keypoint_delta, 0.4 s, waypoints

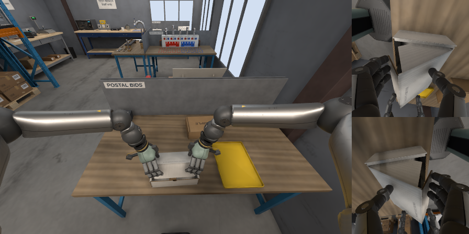R 76 589 321, -32 95 -6, 0 -7 -100, 78, tips 0 -48 145, 23 53 147, 0 49 147, -23 45 147. L -95 592 310, 32 95 -3, -8 6 99, 84, tips 0 50 145, 23 -54 146, 0 -52 147, -23 -52 147. Base. Camera 744, 0 67 75, 100 0 0

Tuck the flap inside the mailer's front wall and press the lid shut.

R499503501499497500509506513t500503500i500498500m500496500r500496500 L500503500502497501490507513t500497500i500505501m500503500r500502500 B500500500
